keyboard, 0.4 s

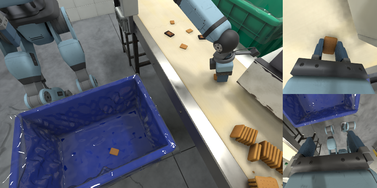R -393 224 310, 0 100 0, -94 0 -34, 94. L 333 480 403, 31 95 -7, -21 0 -98, 35. Camera 1301, -3 84 55, 100 3 0

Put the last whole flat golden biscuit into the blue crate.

L> a20 r50 s2 x3
